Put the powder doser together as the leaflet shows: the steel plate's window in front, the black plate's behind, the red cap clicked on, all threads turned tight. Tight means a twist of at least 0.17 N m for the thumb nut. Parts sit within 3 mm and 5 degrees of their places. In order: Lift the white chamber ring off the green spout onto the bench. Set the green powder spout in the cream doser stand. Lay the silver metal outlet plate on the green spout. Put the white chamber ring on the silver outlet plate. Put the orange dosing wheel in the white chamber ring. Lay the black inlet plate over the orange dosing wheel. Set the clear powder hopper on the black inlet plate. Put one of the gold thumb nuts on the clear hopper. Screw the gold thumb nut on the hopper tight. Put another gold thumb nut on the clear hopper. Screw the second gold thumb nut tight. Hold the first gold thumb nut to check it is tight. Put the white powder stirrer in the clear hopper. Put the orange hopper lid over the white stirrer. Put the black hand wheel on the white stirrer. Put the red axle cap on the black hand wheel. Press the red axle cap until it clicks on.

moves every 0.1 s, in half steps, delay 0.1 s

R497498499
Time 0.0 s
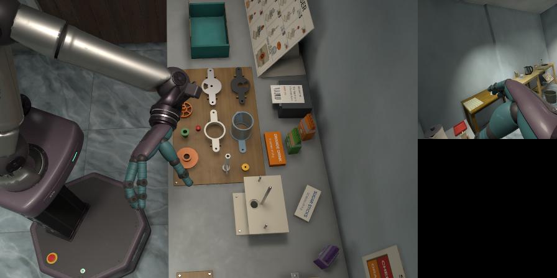C565 R485673298534544417425459448096t515488623i521606624m504606625r487607622l472604602e409624363

R496496498
R496488498e500488500
R496476498e500476500
R497460499e501462502
R497450499e500452500
R497438499e496446498
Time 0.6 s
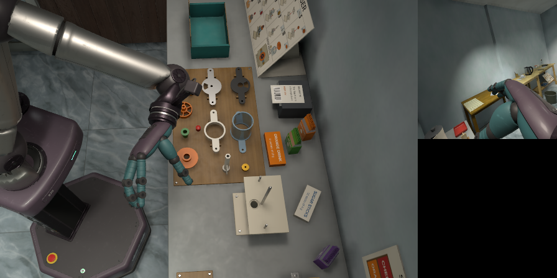C565 R485669298534543417425459448096t515488623i521606624m504606625r487607622l472604602e409621363

R496436498e496444498
R496438498e496446498
R496446498e500448500
R497448499e501448502
R497448499e501448502
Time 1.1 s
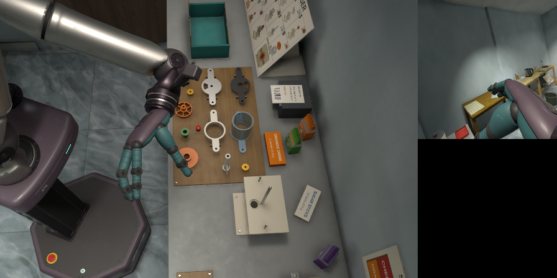C565 R485658298534544417425459448096t515488623i521606624m504606625r487607622l472604602e408609362

R497444499e500448500
R496448498e500450500
R496450498e501450502
R496450498e501450502
R496448498e501448502
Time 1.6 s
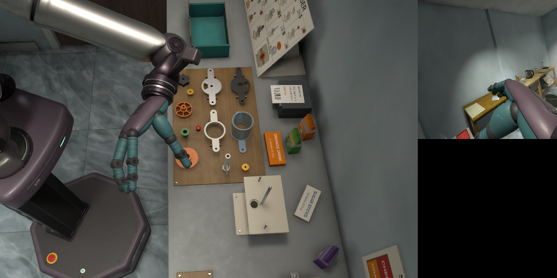C565 R485646298534544417425459448096t515488623i521606624m504606625r487607622l472604602e408598362

R496444498e500448500
R496446498e500448500
R497448499e500448500
R497448499e501448502
R497448499e501448502
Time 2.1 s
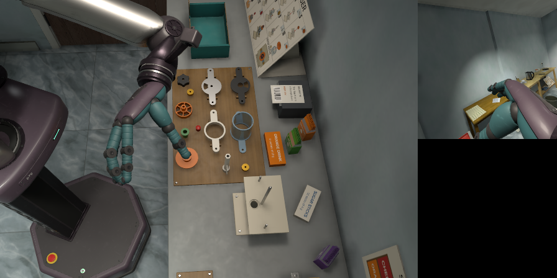C565 R485635298534544417425459448096t515488623i521606624m504606625r487607622l472604602e408587362

R496450498e502448503
R496458498e505450504
R496468498e505462504
Re502478503
hold
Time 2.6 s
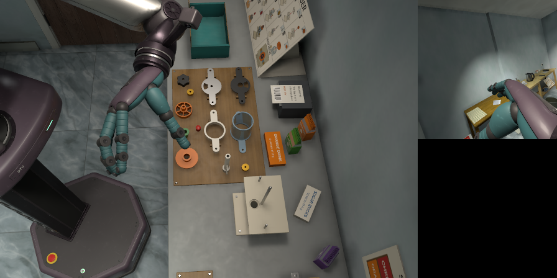C565 R485625298534543417425459448096t515488623i521606624m504606625r487607622l472604602e409576363

hold
hold
B501502503
B503509514
B506519530
B510529547
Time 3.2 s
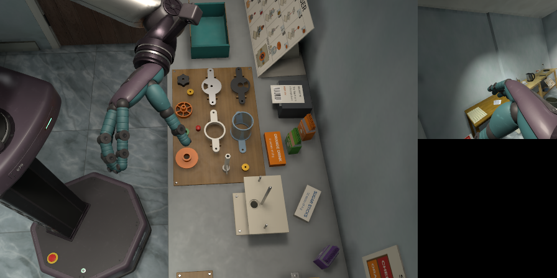C565 R486624300535544417426459447096t515488623i521606624m504606625r487607622l472604602e409575364

B512538560
B514544569
B514547573
B514546572
B512543567
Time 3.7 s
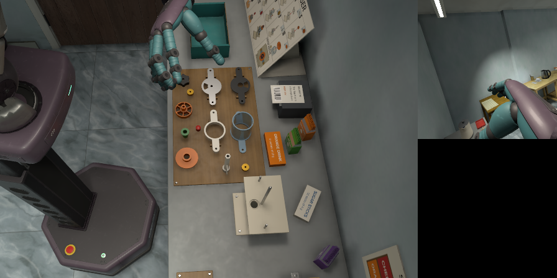C565 R503624343552544426439459432096t515488623i521606624m504606625r487607622l472604602e414575389

B511537558
B509528545
B506517529
B502507513
hold
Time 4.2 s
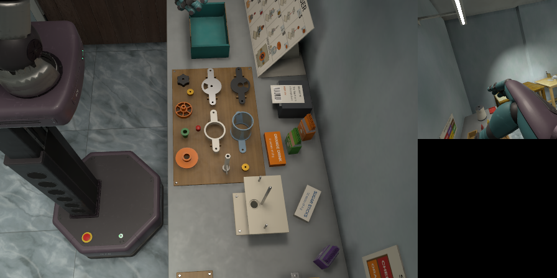C565 R509624383565543437452459422096t515488623i521606624m504606625r487607622l472604602e413575411

hold
hold
hold
hold
hold
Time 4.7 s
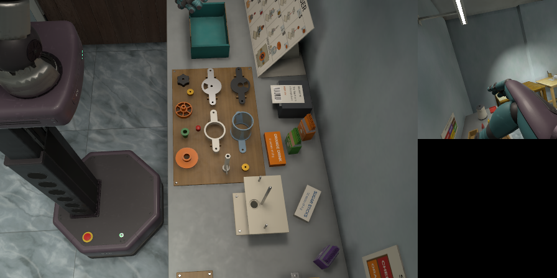C565 R509624383565544438452459422096t515488623i521606624m504606625r487607622l472604602e413575411

hold
hold
Rm500498500
Ri498500500m500481499r500489501l500498501
Ri496500500m500456485r500458494l502476507
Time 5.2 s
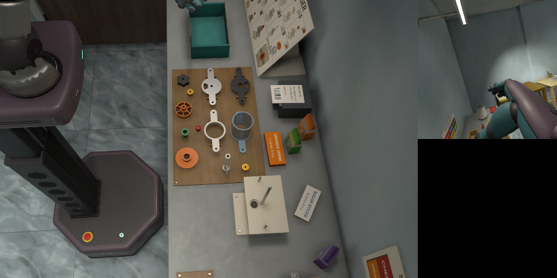C565 R509624383565544438452459422096t515488623i521606624m504605625r487607622l472604602e413575411

Ri495500500m502444462r502436467l506446496
Ri496500500m502457456r503447447l507438468
Rm502480467r502475452l504460454
Rl502487464
Rm500498493
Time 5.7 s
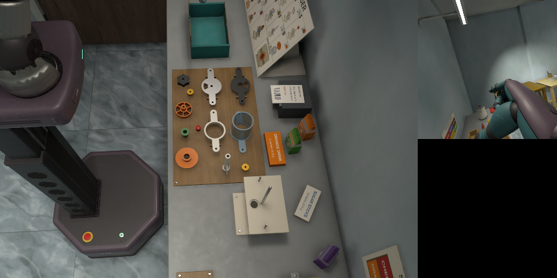C565 R509624383565544438452459422072t515488623i516605624m506544580r490540570l478538570e413575411

Rm500500495r500500498
R498500497l501500498
R501504497496500498500
R506512499489498497500l500500498e514510515
R512524500480496493500l500500498e526518524
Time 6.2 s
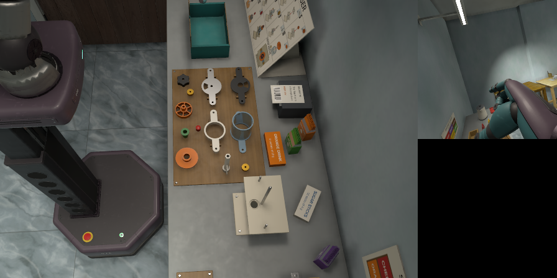C565 R509624383565542437452459422072t515488623i515605624m506543574r490540567l479539562e413575412

R519538501473492493500e538528533
R524554502466486490500l500500498e550538543
R532572502463482492500e564548546
R535594500459474494500e580558546
R537620499461468497500e594570542
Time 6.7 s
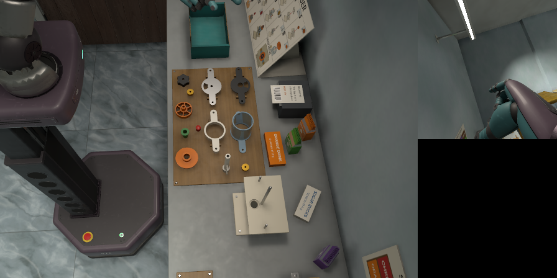C565 R515634384573524435456445430072t515488623i515605624m506543574r490540567l478539560e422581419

R535648496465460504500e604582536
R528674493475454512500e613592527
R518700492485448522500e614600517
R504724495499444533500e611608507
R487744498512442544500e604614500
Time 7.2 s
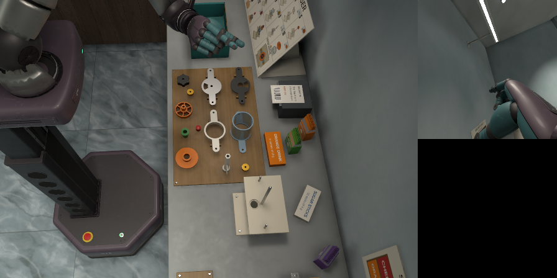C565 R522669385589517457482428433072t515488623i515605624m506543574r490540567l478539559e444599427

R472748504526442549500e595612489
R460728511539446547500e583602480
R453698518550452543500e571586470
R444668523555460540500e559572466
R435646524555468540500e551562464
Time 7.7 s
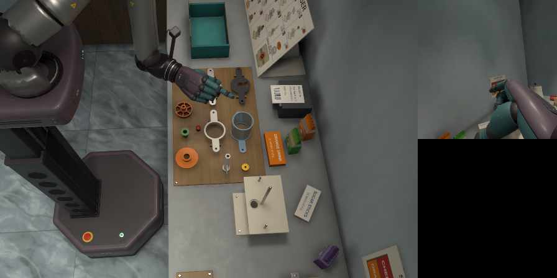C565 R516719389587550502532448421072t515488623i515605624m506543574r490540567l478539559e464623424

R428628523553476539500e543556463
R429608521548482535500
R434586518541488531500
R444564514533492525500
R459542510523496519500
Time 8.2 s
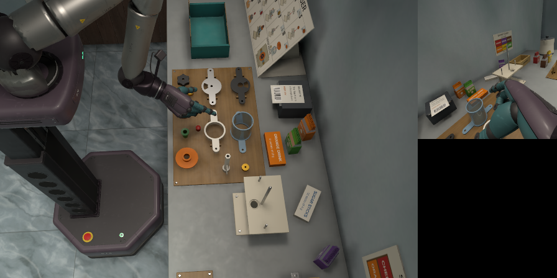C565 R502745395569563535553489416072t515488623i515605624m506543574r490540567l478539559e474636417

R475524505513498511500
hold
hold
hold
hold
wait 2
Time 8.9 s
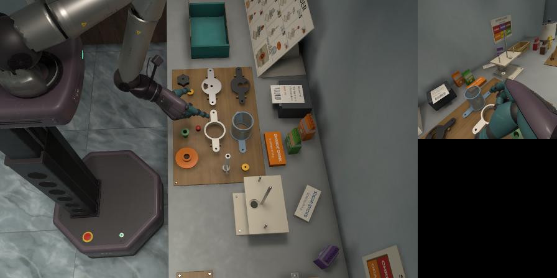C565 R497749397565564541554499416072t515488623i515605624m506543574r490540567l478539559e475639415

R497498495
hold
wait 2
R489508488
R480522477
R466542462
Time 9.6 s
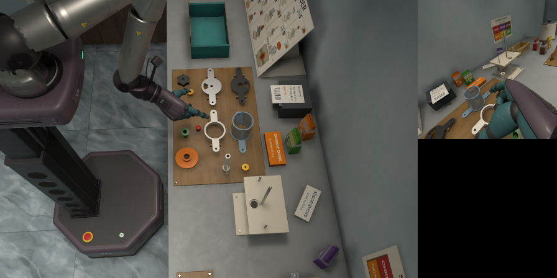C565 R496750396565564541554499416072t515488623i515605624m506543574r490540567l478539559e476639415

R456554452t500505502i500490502
R443564445t500512501i500483501
R435568443t500511501i500484501
R433568449t500512500i500489500
R437564456t500511500i500487500
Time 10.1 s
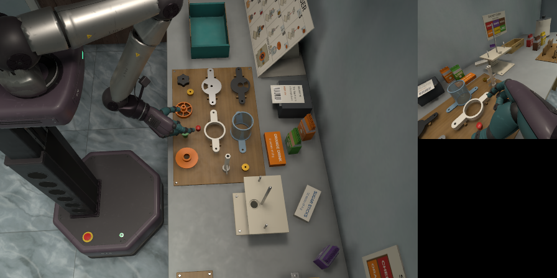C565 R488761387565564541554499416054t515498625i515590625m506543574r490540567l478539559e477658413

R449554467t500512500i500488500
R464540477t500512500i500494500
R480524489t500511500i500496500
Rt500506500i500492499r500500499
R496502498t500501500i500498500
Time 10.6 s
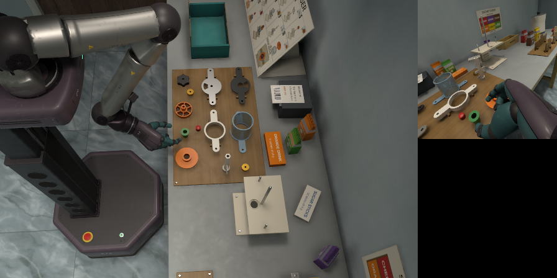C565 R477772380565564541554499416030t515516624i515577625m506543574r490540567l478539559e475676411

Rt500502500i500497500
Rt501515498i501488498m500500498r500501498l501501498
R502500499t500501500i499500500m500500501r500501500l501500500
R511510507t499499500i499504500m500500501r500500501e496496509
R526522517t499494501
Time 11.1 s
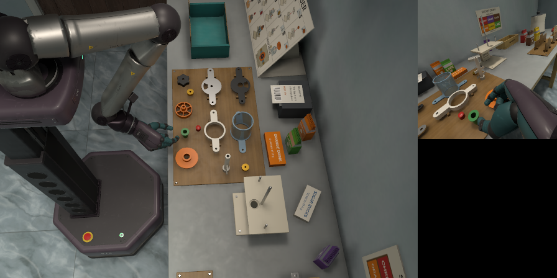C565 R478772380565564541554499416018t516523624i516569625m506543573r490541565l479539559e475676411

R535538524
R537548525t500499500
R530548520
R521542513
R510528506
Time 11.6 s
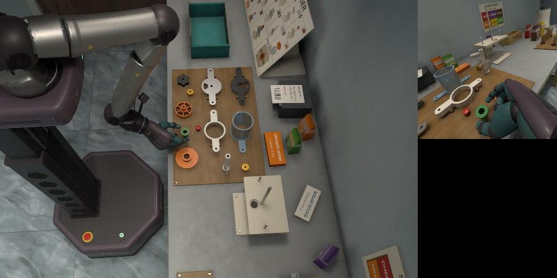C565 R484780385565564541554499416026t515519624i515575625m506543574r490540566l479539559e474677411

hold
hold
Rt500505500i500496500
hold
Rt500505500i500496500
Rt500504500i500496500
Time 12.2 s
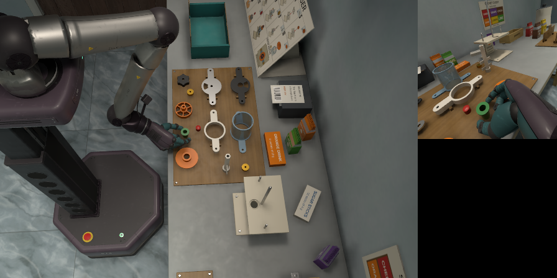C565 R486784386565564541554499416022t515522624i515573625m506543574r490540566l479539559e474679411

Rt500504500i500496500
Rt500504500i500496500
Rt500504500i500496500
Rt500504500i500496500
Rt500504500i500496500
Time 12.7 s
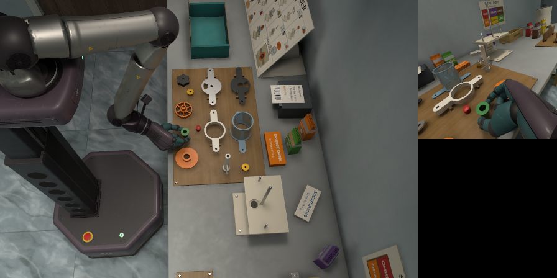C565 R486784386565564541554499416014t515527624i515568625m506543574r490540566l479539559e474679411

Rt500504500i500495500
Rt500504500i500495500
Rt500501500i500499500
Rt500505498i500495498m500500499r500500499
Rt501510497i501491497m500500497r500500497l500500498
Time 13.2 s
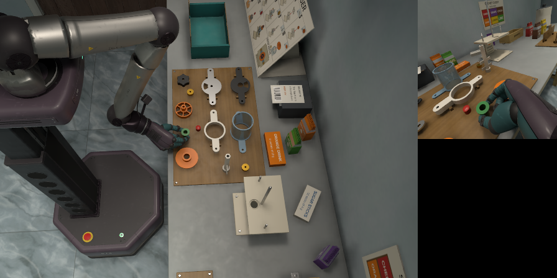C565 R486784386565564541554499416008t515531625i515564626m506543574r490540566l479539559e474679411

R499496498t501513496i502488496
R499482498m500500497r500500497l501500497
R499466498m500500497r500500497l501501497
R499454498m500500497r500500497
R499452498i501489497m500500497r500500497l500500498
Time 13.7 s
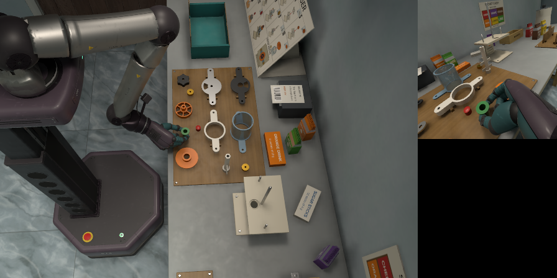C565 R486781386565564541554499416006t515532624i516563625m506544571r490540563l479539556e475677411

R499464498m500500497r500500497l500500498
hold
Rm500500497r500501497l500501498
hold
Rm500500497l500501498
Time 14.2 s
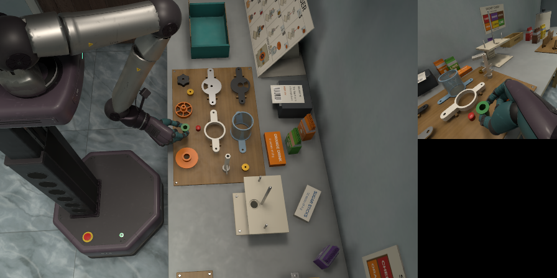C565 R486775386565564541554499416006t515532624i515563625m506544566r490540558l479540553e476672412

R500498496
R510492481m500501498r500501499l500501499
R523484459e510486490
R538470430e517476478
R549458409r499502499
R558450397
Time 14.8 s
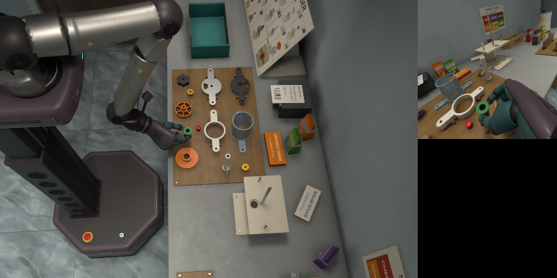C565 R489773381565564541555499416007t515532624i515563625m506545563r490541557l478541551e477670410

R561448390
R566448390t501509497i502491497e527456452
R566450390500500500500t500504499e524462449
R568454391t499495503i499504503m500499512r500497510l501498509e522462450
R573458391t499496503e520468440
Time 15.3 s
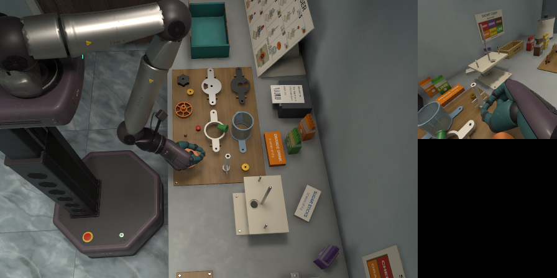C565 R503762358564564542555499416000t516542621i517554623m506545563r490543556l478542551e483661399

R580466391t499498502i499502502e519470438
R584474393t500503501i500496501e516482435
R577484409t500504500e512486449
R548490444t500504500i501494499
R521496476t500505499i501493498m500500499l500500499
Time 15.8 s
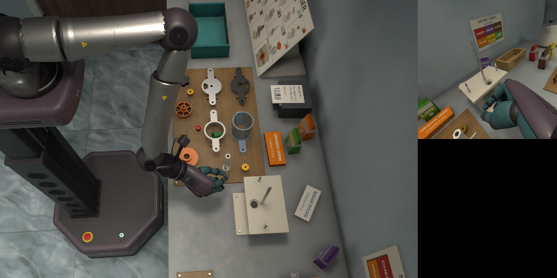C565 R520756335564564542555499416000t515540624i516555626m506543575r490540566l479539560e487656386

Rt501510497i502489496m500500497r500501498l500500498
Rt501508497i502492497r500500497l501500497
Rt501505498i501495498m500500497l501500498
R492500509t500499500i500501500
R481502523t500479503i498521503m500500501r500500501l500500501
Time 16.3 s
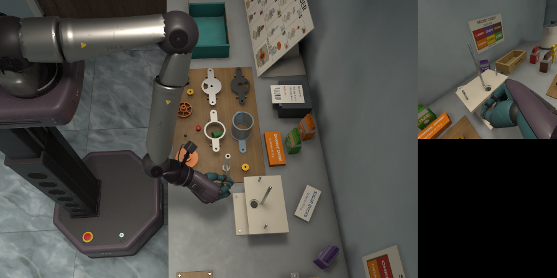C565 R523755333564564541555499416000t515542624i517552626m506544572r490540563l479539557e487656385

R466504545t500464502i498538502m500500503r500500502l500500502
R451508568t500457499i499540499e491502544
R440512584i500528497m500500502r500500502e487508556
R434516594499498503500i500512497l500500501e482510568
R439520598495496507500e478504573
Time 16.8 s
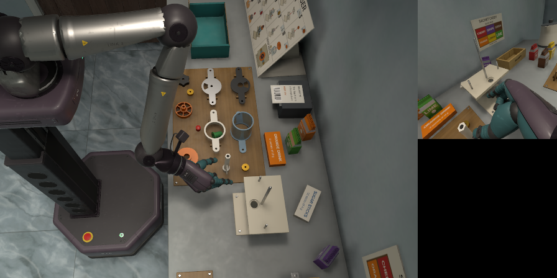C565 R516757343565564541555499416052t515501625i515591628m506544574r490540565l479539559e486656391

R448526602491494512500i500505498
R465534606488492519500i500504498
R480540609484492523500
R490544606484492523500e460476583
R495542602486492520500
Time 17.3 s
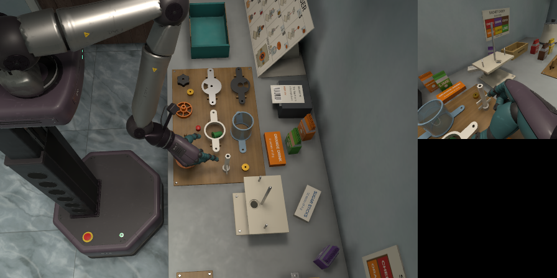C565 R506763365556573539558499418058t515495624i515594627m506544574r490540566l478539560e481655407

R495536586490494515500
R494528566492496509500
R495518540
hold
hold
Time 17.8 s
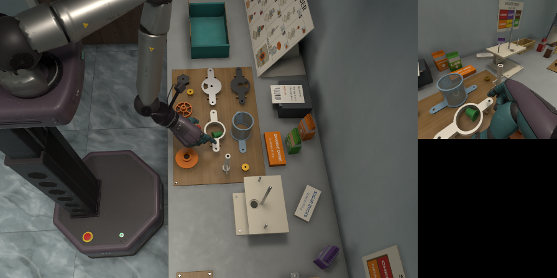C565 R504771382546582534561498421058t515495624i515593627m506544574r490540566l479539560e474652420

R497498499
hold
hold
hold
R511510507
R524524518
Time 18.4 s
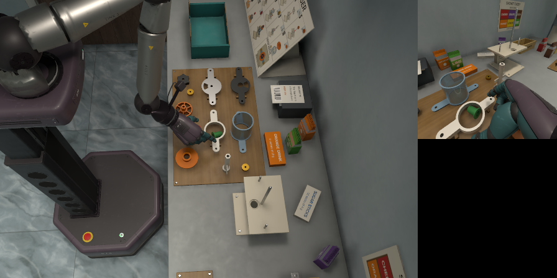C565 R504771383546582534561498421058t515495624i515593627m506544574r490540566l479539560e473652420

R534540527
R535546528e494534506
R527548523e495538503
R521542516e495534503
R511528507e497526499
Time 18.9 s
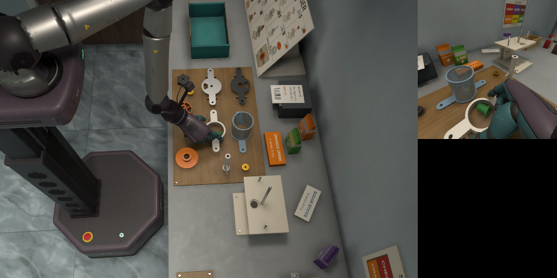C565 R511780389546582534561498421058t515495624i515593627m506544574r490540566l479539560e473658421

Re498510501
hold
Rt500507500i500504498
Ri500504498
Ri500504498
Rt500506500i500504498
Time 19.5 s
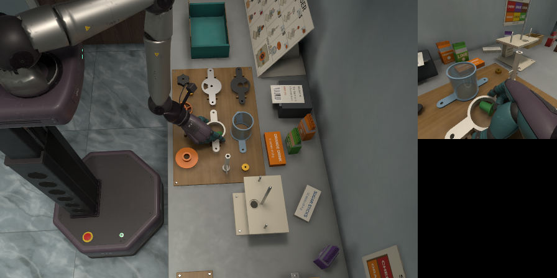C565 R512783389546582534561498421053t515500624i515593627m506544574r490540566l478539560e472661421

Rt500507500
Rt500502500i500505498
Rt500506501i500501500m500500499r500500499l500500499
Rt500512500i500493501m500500497r500500497l500500497
R497496499t501518500i500486502l501500497
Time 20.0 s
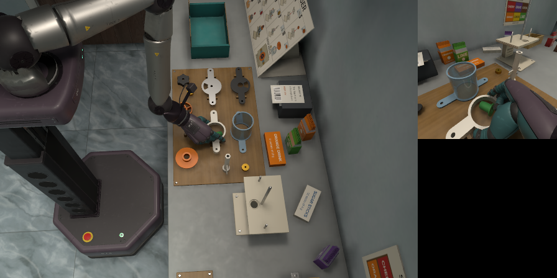C565 R512783389546582534561498421049t515505624i515595627m506544574r490540566l478539559e472661421

R497484499t501515500m500500497r500500497
R499470498t501515499i500484501m500500497r500500497l501501498
R499460498m500500497l501501498
R499458498t501516499i501485501m500500497r500500497l500500498
R498470497m500500497r500501497l500500498
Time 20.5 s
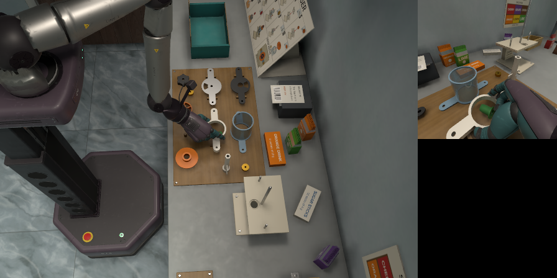C565 R512778389546582534561498421046t515508625i515593627m506544569r490540561l479540555e472657421

R498482497
Rm500500497r500501497l500501498
hold
hold
R491494477m500501498r500501499l500501498
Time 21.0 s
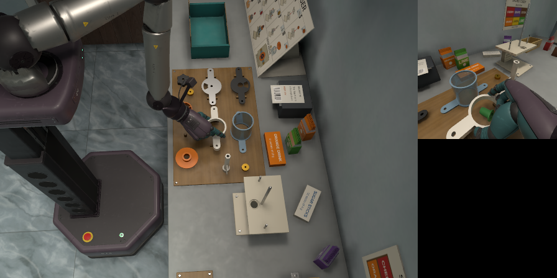C565 R512775389546582534561498421046t515508625i515593627m506544565r490541557l478541552e473653421

R482490453e512506481
R472484417e522508466
R467480392r500501499e532514447
R463478373e539518431
R464482366e539526424
